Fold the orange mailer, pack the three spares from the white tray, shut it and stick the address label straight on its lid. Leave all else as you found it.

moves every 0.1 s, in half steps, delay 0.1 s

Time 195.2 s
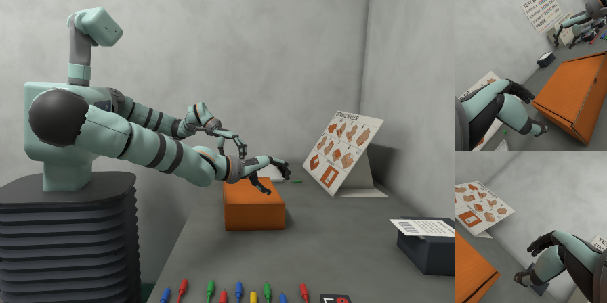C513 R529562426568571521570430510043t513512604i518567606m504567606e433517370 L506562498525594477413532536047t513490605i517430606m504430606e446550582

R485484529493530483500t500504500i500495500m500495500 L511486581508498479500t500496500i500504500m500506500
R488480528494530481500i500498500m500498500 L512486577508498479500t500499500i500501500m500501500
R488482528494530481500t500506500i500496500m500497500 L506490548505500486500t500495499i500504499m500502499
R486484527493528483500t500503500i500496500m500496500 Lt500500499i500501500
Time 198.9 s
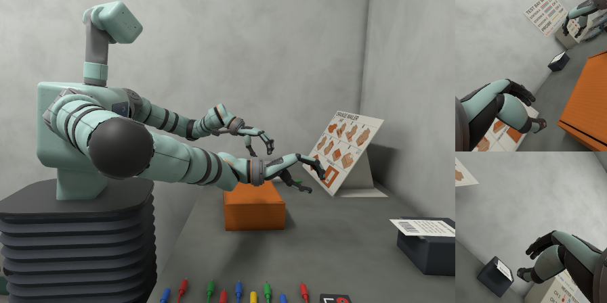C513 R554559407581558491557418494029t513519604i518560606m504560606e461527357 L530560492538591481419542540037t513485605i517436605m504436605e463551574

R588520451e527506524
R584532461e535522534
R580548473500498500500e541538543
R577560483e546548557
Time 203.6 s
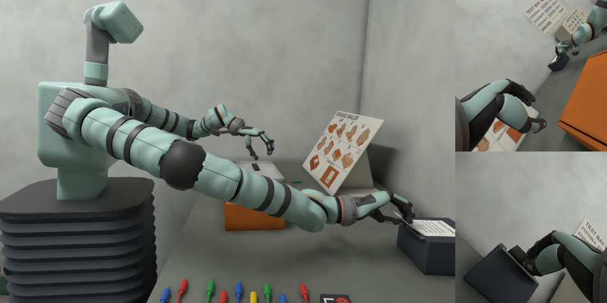C513 R594575396581558493557418495000t513537602i517546605m504547604e479540382 L530560492538591481419542540037t513485605i517436605m504436605e463551574

R507450500t500501500e509472504
R507450500e509470504
R507448500t500501500i500498499
R509450501i500498500m500499500
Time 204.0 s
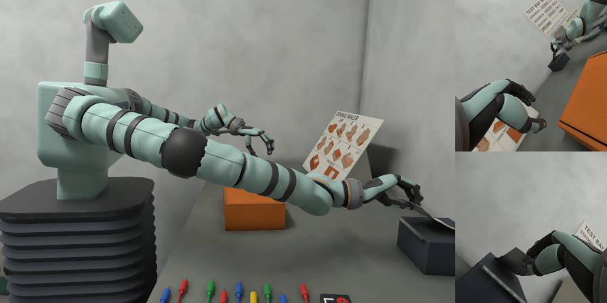C513 R597564396581558493557418495000t513536603i517545604m503548604e480533381 L530560492538591481419542540037t513485605i517436605m504436605e463551574

R509450501
R507448500
R507450500
R507454500
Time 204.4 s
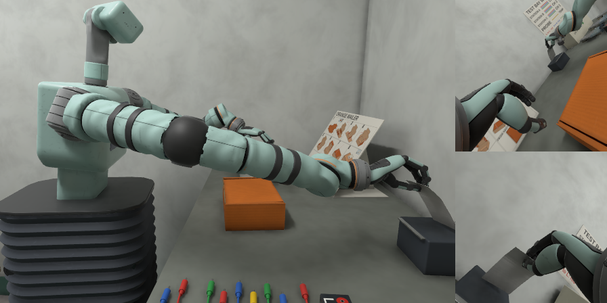C513 R600554395581558493558418495000t513535603i517545605m503548604e481528381 L530560492538591481419542540037t513485605i517436605m504436605e463551574

R502470501
R497486500
hold
hold
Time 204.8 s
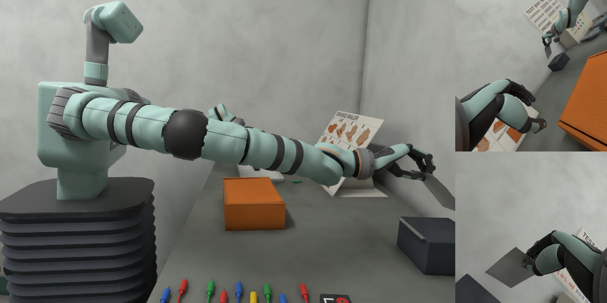C513 R600550395581558493557418495000t513535603i517545605m503548604e481526381 L530560492538591481419542540037t513485605i517436605m504436605e463551574

hold
B494507494
B484519485
B475530477
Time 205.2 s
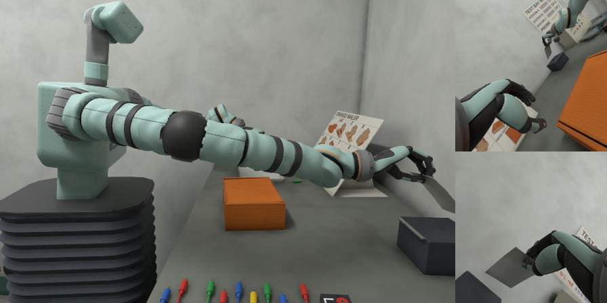C513 R597552393581558492558419493000t513535603i517545605m503548604e476526383 L528561491537591481419542542037t513485605i517436605m504436605e461551576

B469536472
B468537471
B472532475
R506508495 B481523482
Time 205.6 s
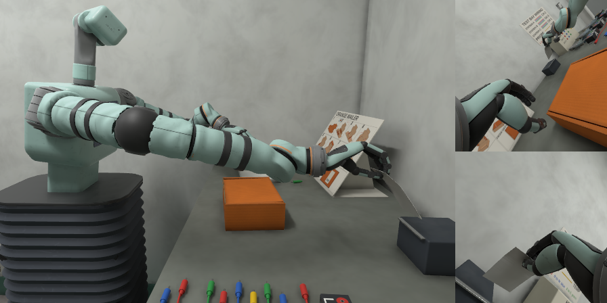C513 R572548394581557485556418490000t513535603i517545605m503548604e454526391 L512559497536590477423543548037t513485605i517436605m504436605e455550585

B492510492
hold
hold
hold
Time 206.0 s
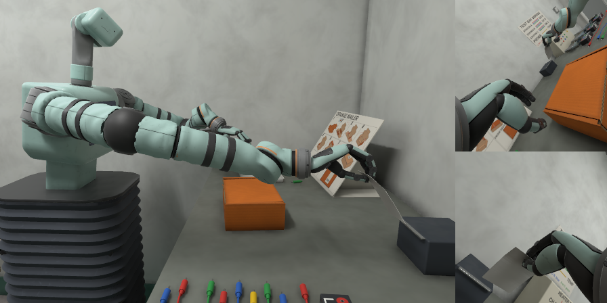C513 R571551392580558484557419488000t513535603i517545605m503548604e451527393 L513561496535591477424542549037t513485605i517436605m504436605e455551586

hold
hold
hold
hold
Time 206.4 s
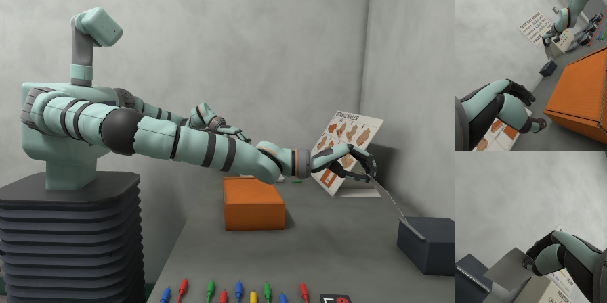C513 R570550393580557484556418489000t513535603i517545605m503548604e451526392 L511560497536590477424543549037t513485605i517436605m504436605e455551586

hold
hold
R471496528501498498500 L509500491501498508500t500498500i500502500m500502500
R447496555503496500500 L520504485503498517500t500497500i500501500m500501500
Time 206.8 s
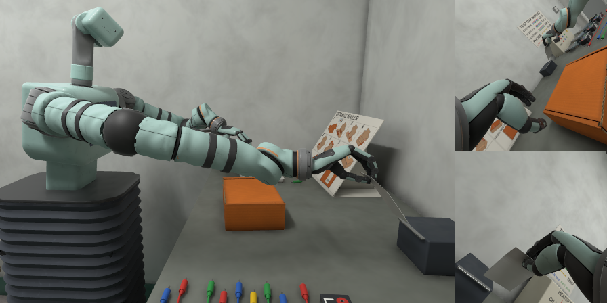C513 R568550395580557484556418488000t513535603i517545605m503548604e449526390 L513561496533592478422540549036t513485605i517436605m504436605e456550585

R438500561504496501500 L525506481505498518500t501492499i500504500m500502500
R439500562503496500500e477494474 L527506480505496518500t500496500i500504500m500504500
R441502564503494500500t501502500e482496480 L528508481503496519500t500496500i500504500
R441502564504494501500e484502484 L528508481503498519500t499497500i500504500m500504500
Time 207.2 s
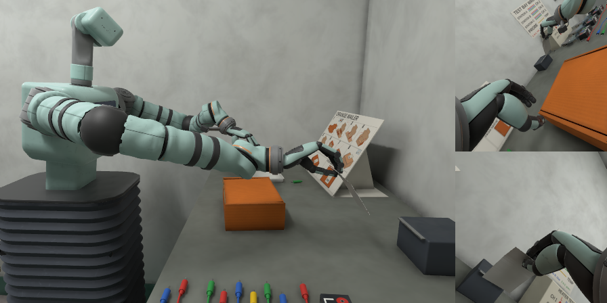C513 R555551408581558488557418488000t513535603i517545605m503548604e443524383 L519563491519596481416526548027t513480604i517441605m504440605e461545577

R441502564504496498500e489506488 L528506481505498518500t500496500i500504500m500504500
R441500564504496498500t501502499m500499500 L527506480505496518500t500496500i500504500m500504500
R440502565504494501500i500497499 L527508480505496518500t500496500i500504500m500504500
R441498564504494501500 L524506483503496517500t500497500i500504500m500504500
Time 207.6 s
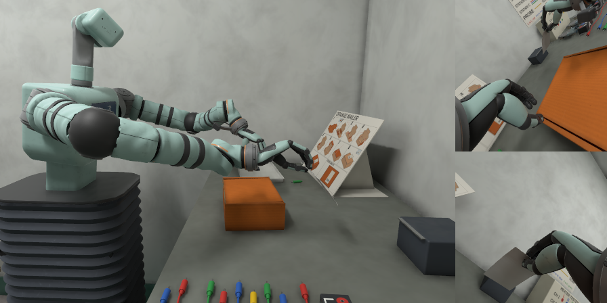C513 R543552422581558493557419488000t513535603i517545605m503548604e440526380 L525565486505599485413512547018t513475604i517445605m504444605e465541567

R441500564503496500500 L513502492502498511500t500496500i500504500m500504500
R440500565503496500500e504516508 Li500504500m500504500
R440502565503494500500i500498500e504514508 Lt500497499i500502500m500501500
R441500566504494498500e508520510 Lt500499500m500501500
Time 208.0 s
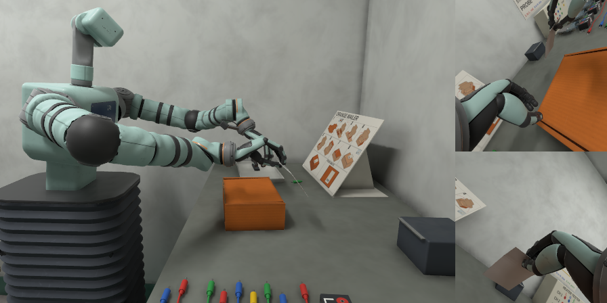C513 R530553436582558497557419488000t513535603i518545605m503547604e440529380 L527566485500599486412507546010t513472604i517450605m504449605e466539563

R442502565504496498500i500498499e510528514 L497498500t500497500i500502500
R442502562503496500500e510530517 Lt500493498i500505498m500502499
R442502562504494501500m500499500e511530520 Lt500499500i500501500m500501500
R446502560e512532521 Lt500503501i500498501
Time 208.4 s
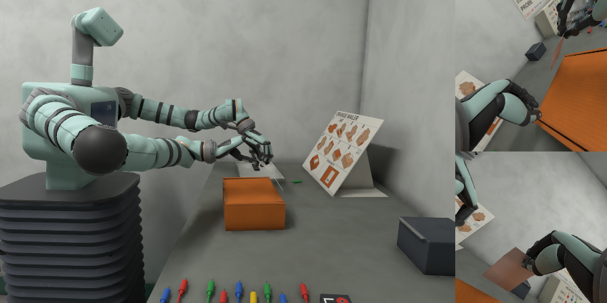C513 R519554448582557501557419487000t513535603i518545605m503547604e441533383 L527566485500599486412507546004t513467603i517453604m504449605e466539563

R466498538503498500500
hold
R496498502
hold
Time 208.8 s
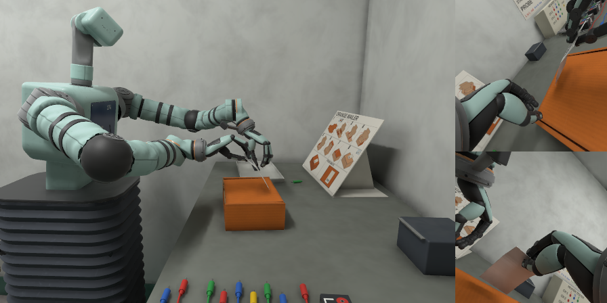C513 R514554455582557503557419487000t513535603i518545605m503547605e442538386 L527566485501599486412507546009t513471605i517450606m504450605e466539563

R497498500500500497500
R499508502495504487500 L497498493
R498520503490506476500 L497500483
R498524503493504483500 L496500478
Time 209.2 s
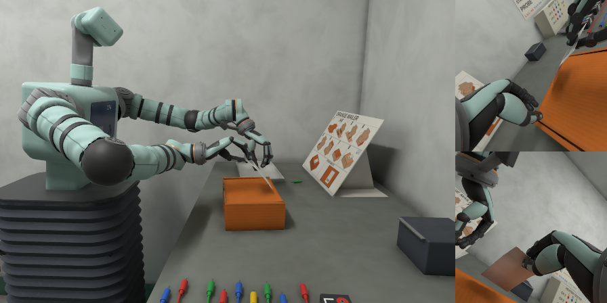C513 R514556455587549499549413489000t513535603i518545605m503547605e442542387 L527567483500599486412507546009t513472605i517450606m504450605e466539561

R497524500 L496498478
R490520500m500499499 L496498478
R483518500e498510503 L496500478
R480520501e497510500 L497500481
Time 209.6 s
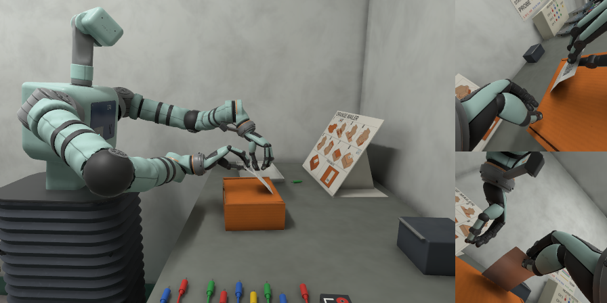C513 R513561455588547498547412489000t513535603i518545605m503547604e442546388 L526567478500599486412507546009t513472605i517450606m504450605e466539558

R483520500e496514502 L497500481
R484520501e493514503 L498500479
R484522501e495514504 L496498478
R487524501 L496498478
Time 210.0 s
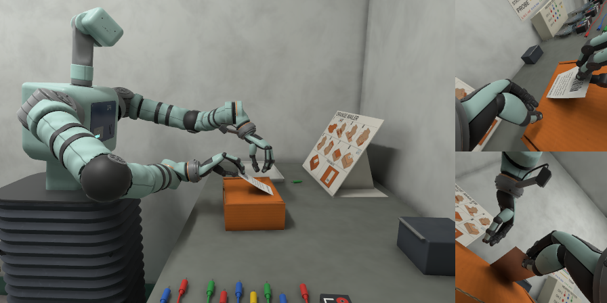C513 R509566455588547498546412489000t513535603i518545605m503547604e440548388 L526568474500599486412507546009t513472605i517450606m504450605e467539554

R490522500 L497500481
R492520501 L498498489
R492520501
R494510501498500499500
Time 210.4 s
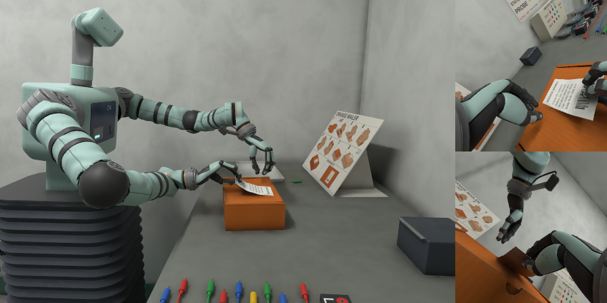C513 R507573455588547499546412489000t513535603i518545605m503547604e439553389 L526568470500599486412507546009t513472605i517450606m504450605e467539550

hold
R499498502 L496496502
hold
hold
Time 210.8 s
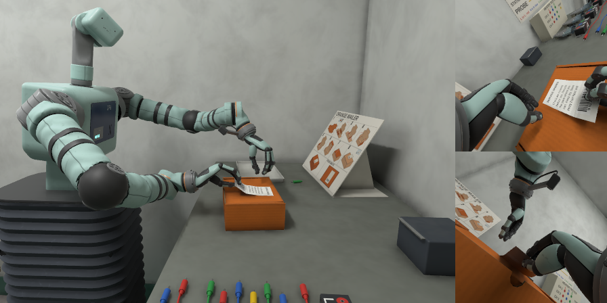C513 R507573455588547498546412490000t513535603i518545605m503547604e439553389 L526568470501599486412507546009t513472605i517450606m504450605e467539550

hold
R496496502500498500500
R496496502500494500500
R496496499500494500500
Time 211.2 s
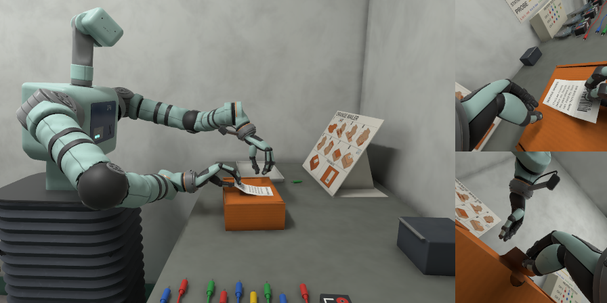C513 R507573455588547500547412490000t513535603i518545605m503547604e438552388 L526568470501599486412507546009t513472605i517450606m504450605e467539550

R496496499500494500500
Rt500503499
hold
hold
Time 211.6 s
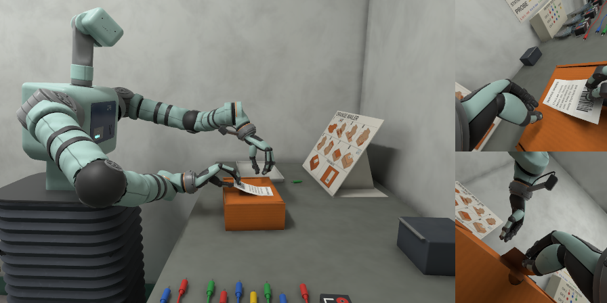C513 R507573455588547502547412492000t513535603i518545605m503547604e438551387 L526568470501599486412507546009t513472605i517450606m504450605e467539550

R496496502500498500500
R494496501500494500500
R494496501500494500500
R494496501500494500500
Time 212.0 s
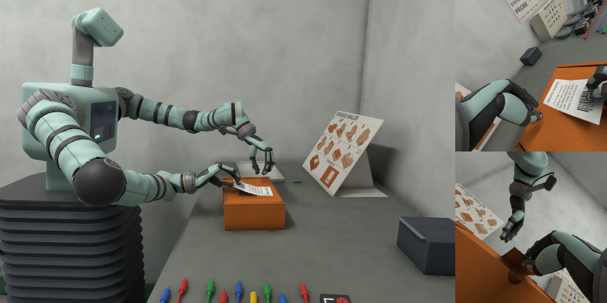C513 R506573455588547505547412493000t513535603i518545605m503547604e438550386 L526568470501599486412507546009t513472605i517450606m504450605e467539550

hold
hold
R496496502500496500500e504490501
R496496502500494500500e505484496
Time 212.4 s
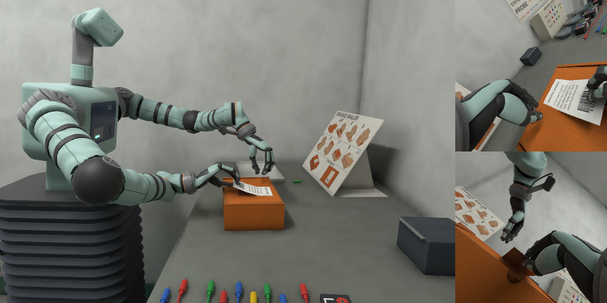C513 R506573455588547508548412494000t513535603i518545605m503547604e438548385 L526568470501599486412507546009t513472605i517450606m504450605e467539550

R496496499500494500500
R497496500500494500500
R496496502
R496496502498498499500t500503499
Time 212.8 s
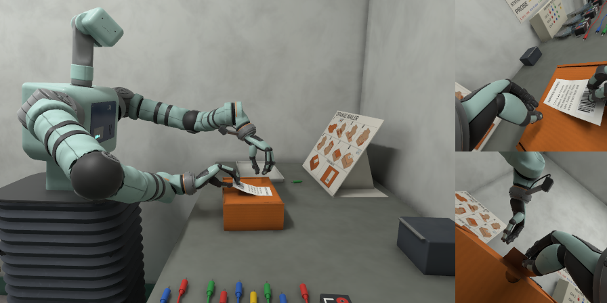C513 R506573455588547511548412496000t513535603i518545605m503547604e438546384 L526568470501599486412507546009t513472605i517450606m504450605e467539550

hold
hold
R498496499
R500496497
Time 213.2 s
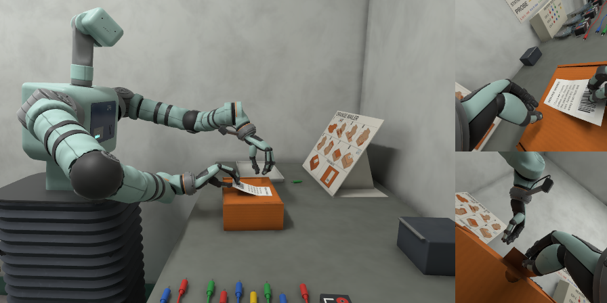C513 R506573455588547511547412497000t513535603i518545605m503547604e438546384 L526568470501599486412507546009t513472605i517450606m504450605e467539550

R498496496
R498498496
hold
hold
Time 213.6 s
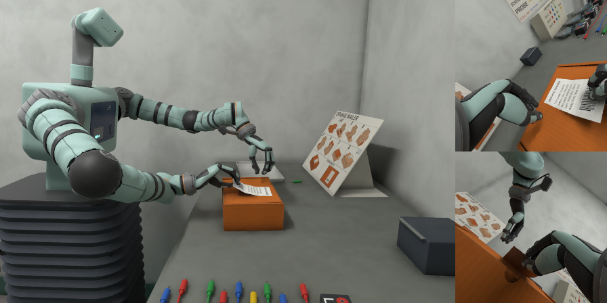C513 R506573454588547511547412497000t514535603i518545605m503547604e437545383 L526568470501599486412507546009t513472605i517450606m504450605e467539550

R498496499
hold
hold
R497502500 L494502477t500502500i500498500m500498501
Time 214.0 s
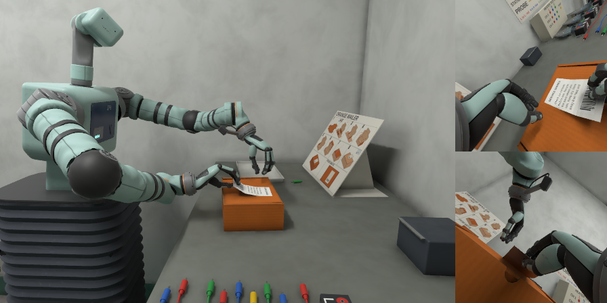C513 R506573454588547511547412497000t514535603i518545605m503547604e437545383 L526568470501599486412507546009t513472605i517450606m504450605e467539550

R497506500 L490508452500502500500
R497508500 L490512444t500504500i500496500m500496500
R497506500 L490516452
R497502500 L491520467
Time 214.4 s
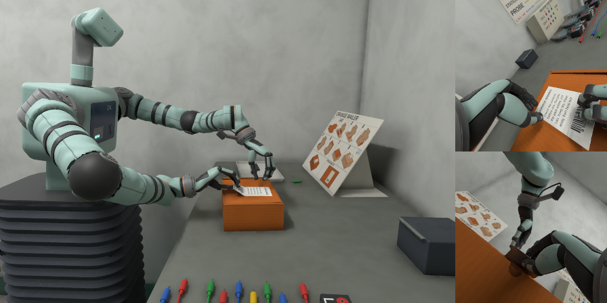C513 R506575454588547511547412497000t513535603i518545605m503547604e437547384 L524571459500599486412507547016t513475605i517446606m504446605e466539540

L495524482
L496522495
L497518500
Rt499502499 L496510502
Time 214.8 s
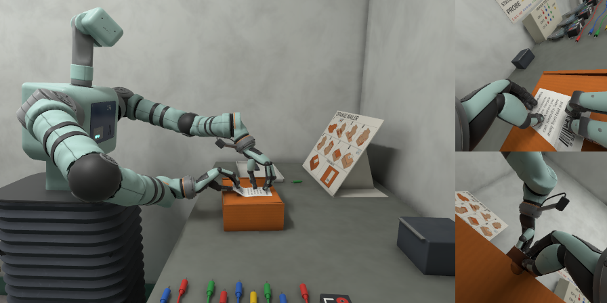C513 R506576454588547511547412497000t513535603i518545605m503547604e437547384 L524576456500599486412507547018t513476605i517445606m504445605e465540537

L498508503
hold
Ri500499500 Lt500501500
R500494500t500501500
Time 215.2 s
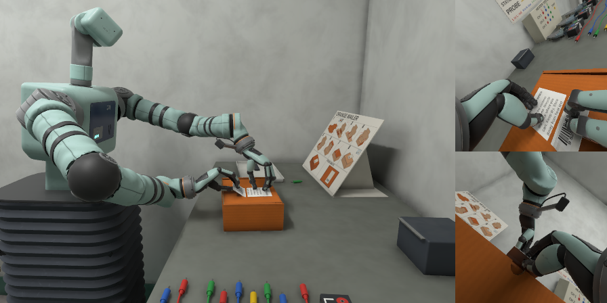C513 R506576454588547511547412497000t513535603i518545605m503546604e437547384 L524576456500599486412507547017t513475604i517445606m504445605e464540537

R502492501t500499500i500501500m500501500
R502492501t500498500i500501500m500502500
R502492501t500499500i500500499m500501500
R502492501i500501500m500501500
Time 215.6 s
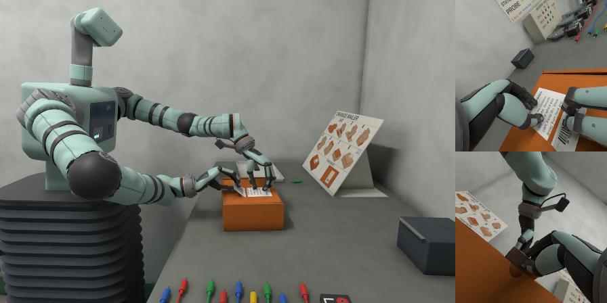C513 R506575454588547511547412497001t513533604i518546605m503547604e437546384 L524576456500599486412507547018t512475604i517445606m504445605e464540537

R502492501t500498500i500503500m500502500 Lm499501501
R502492501t500491500i500509501m500508501
R502492501t500489500i500509500m500507501
R502494501t500489500i500507500m500506501 Lm500500501
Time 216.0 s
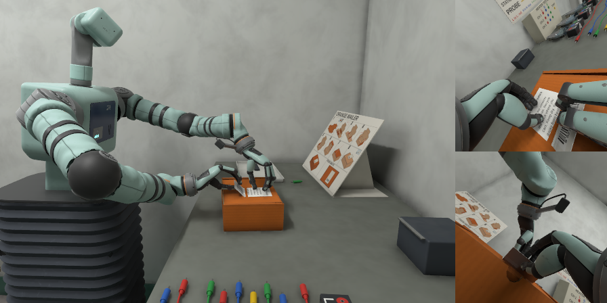C513 R507573453588547511547412497014t513526604i518552605m503553605e437545383 L524576456501599486412507547018t512476604i517445606m503446605e464540537

Rt500491500
Lt501501501
Rt499496501
Lt501501500
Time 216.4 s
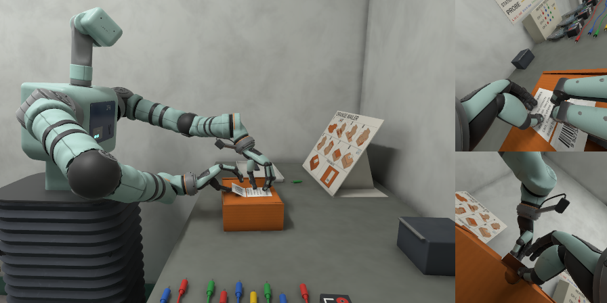C513 R507573453588547511547412497025t513518604i518556605m503556605e438545383 L524576456501599486412507547017t512476605i517445606m503446605e464540537

Rt499500501
R494498501 Lt502501500
R487498501t500501500
R480498501t499501500e495500497
